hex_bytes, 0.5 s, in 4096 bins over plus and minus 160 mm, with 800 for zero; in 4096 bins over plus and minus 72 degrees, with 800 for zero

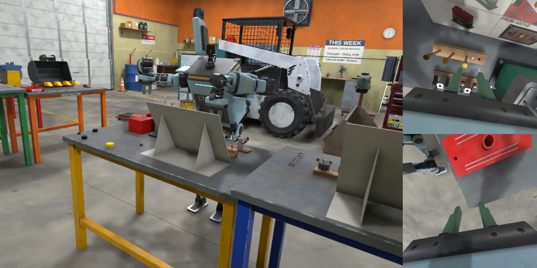R -371 263 1933, -1 100 0, -66 0 -75, 40. L 91 316 1387, 1 100 0, -83 0 56, 34. Base. Camera 1269, 2 27 96, 100 -6 0

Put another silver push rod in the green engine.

800800800800800800A2E83175A87F800800800AFD800800800
